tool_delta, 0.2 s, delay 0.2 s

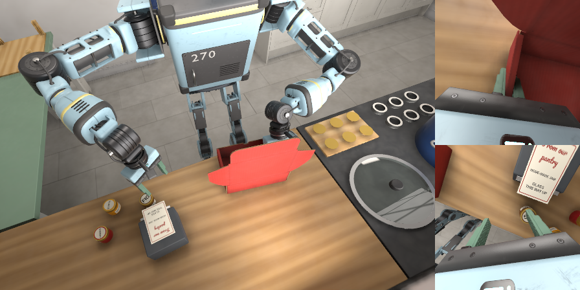R -246 672 318, 15 98 -9, -53 1 -85, 76. L 192 765 418, 10 86 -49, -98 0 -21, 9. Base. Camera 1629, -5 83 56, 100 6 0

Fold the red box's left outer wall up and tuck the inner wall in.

R459554522503503482500 L500500500500500500498
